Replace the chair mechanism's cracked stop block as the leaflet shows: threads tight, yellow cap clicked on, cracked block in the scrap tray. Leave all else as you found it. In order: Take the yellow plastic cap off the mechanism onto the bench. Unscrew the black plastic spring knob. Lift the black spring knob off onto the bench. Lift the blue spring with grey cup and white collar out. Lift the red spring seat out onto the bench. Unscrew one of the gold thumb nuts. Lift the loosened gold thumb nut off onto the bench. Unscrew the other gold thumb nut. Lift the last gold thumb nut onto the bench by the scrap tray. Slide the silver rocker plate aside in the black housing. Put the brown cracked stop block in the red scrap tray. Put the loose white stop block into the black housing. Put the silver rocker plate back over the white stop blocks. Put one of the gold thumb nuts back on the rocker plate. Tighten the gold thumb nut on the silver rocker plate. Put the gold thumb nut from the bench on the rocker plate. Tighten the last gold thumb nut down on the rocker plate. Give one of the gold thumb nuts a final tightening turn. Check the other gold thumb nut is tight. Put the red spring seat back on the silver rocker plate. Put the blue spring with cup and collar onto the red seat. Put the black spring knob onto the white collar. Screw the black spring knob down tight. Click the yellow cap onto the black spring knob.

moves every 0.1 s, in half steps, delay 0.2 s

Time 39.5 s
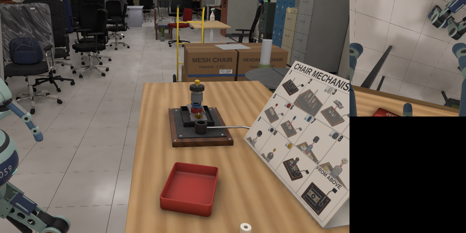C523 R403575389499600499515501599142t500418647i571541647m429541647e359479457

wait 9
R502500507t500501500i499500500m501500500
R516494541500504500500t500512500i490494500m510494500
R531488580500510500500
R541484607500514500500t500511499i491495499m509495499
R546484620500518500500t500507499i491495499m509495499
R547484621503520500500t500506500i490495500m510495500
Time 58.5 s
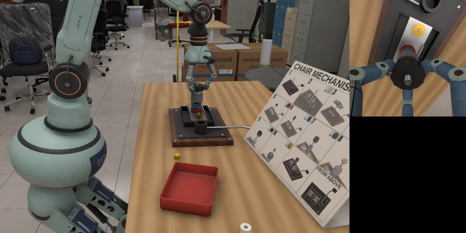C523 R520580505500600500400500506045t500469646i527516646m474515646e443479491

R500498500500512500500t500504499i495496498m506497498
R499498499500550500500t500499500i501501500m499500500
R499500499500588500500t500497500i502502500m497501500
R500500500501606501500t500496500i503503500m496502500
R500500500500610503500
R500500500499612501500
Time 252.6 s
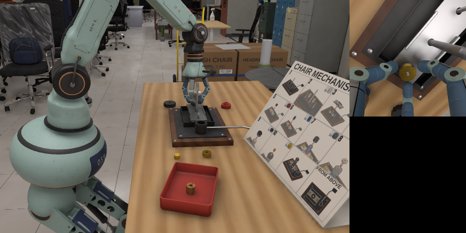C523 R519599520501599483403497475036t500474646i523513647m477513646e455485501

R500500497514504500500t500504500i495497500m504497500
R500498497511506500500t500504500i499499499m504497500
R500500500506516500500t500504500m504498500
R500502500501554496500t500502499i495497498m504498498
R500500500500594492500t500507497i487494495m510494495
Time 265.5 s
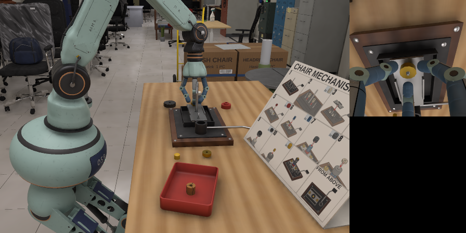C523 R519599520501599484589492456036t500474647i523513647m478513647e455485501

R500500500499388518500
R500500500500390520500
R500500500500388520500
R500500500499386518500
R500500500500388517500
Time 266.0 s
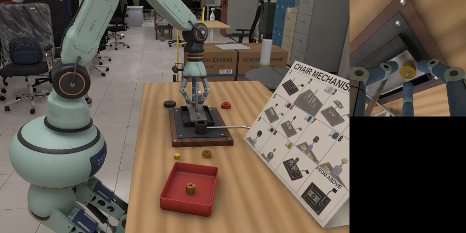C523 R519599520501599483583509555036t500474647i523513647m478513647e455485501

R500500500500388517500
R500500500499388518500
R500500500499388518500
R500500500499386518500
R500500500499386518500
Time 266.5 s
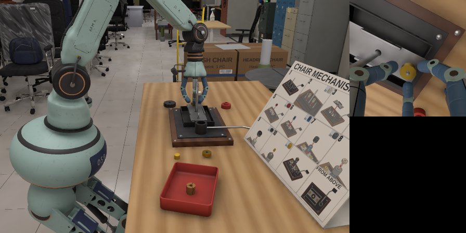C523 R519599520501599483492517598036t500474647i523513647m478513647e455485501

R500500500499386518500
R500500500500388517500
R500502500502388518500
R500502500500396517500
R500502500499436510500
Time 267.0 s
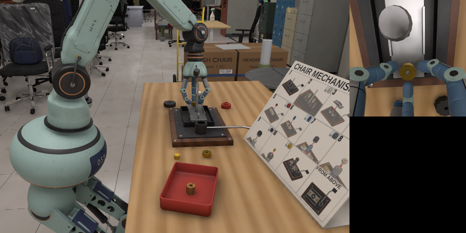C523 R519599520501599483409508540036t500474647i523513647m478513647e455485501

R500502500499476504500
hold
R500500500
Rt500505500i495498500m505497500
R500502500501502499500
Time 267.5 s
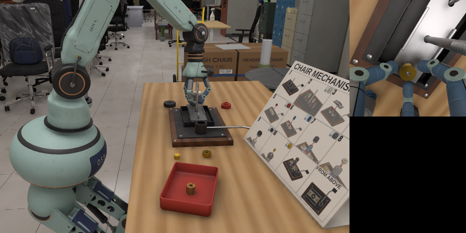C523 R520599520501599483400499490036t500474647i523513647m478513647e456486501

R500504500501504499500t500505500i495497500
R500502497508504500500t500505500i495497500m505497500
R500500497516504501500t500505500i495497500m505497500
R500500497511506500500t500501500i498499499m501499499
R500500500504516499500t500505498i492496496m507495496
